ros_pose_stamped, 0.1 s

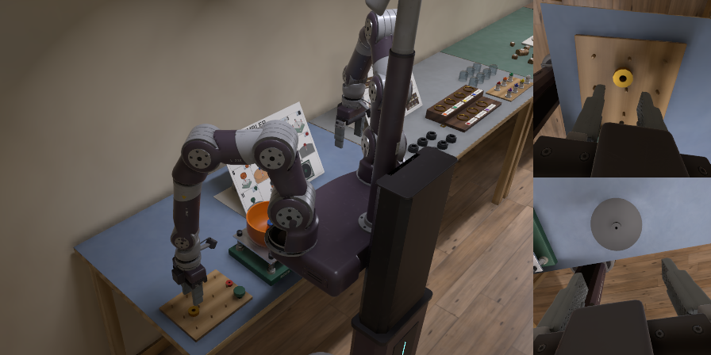R 282 -342 307, -1 0 -100, 0 -100 0, 94. L 281 344 91, 0 -1 -100, 99 -10 0, 42. Base. Camera -595 952 1219, 57 -59 -57, -72 -70 0
right_pose: {position: {x: 0.2825, y: -0.3424, z: 0.3068}, orientation: {x: -1.000, y: 0.000, z: 0.004, w: 0.002}}
right_gripper: {position: 0.0940}
left_pose: {position: {x: 0.2806, y: 0.3440, z: 0.0906}, orientation: {x: 0.742, y: 0.670, z: -0.004, w: 0.003}}
left_gripper: {position: 0.0420}
base: {forward: 0.0000, left: 0.0000, turn_left: 0.000}

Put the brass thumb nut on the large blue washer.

right_pose: {position: {x: 0.2824, y: -0.3425, z: 0.3067}, orientation: {x: -1.000, y: 0.000, z: 0.004, w: 0.002}}
left_pose: {position: {x: 0.2808, y: 0.3481, z: 0.0785}, orientation: {x: 0.735, y: 0.678, z: -0.001, w: 0.001}}
base: {forward: -0.0001, left: 0.0000, turn_left: 0.000}
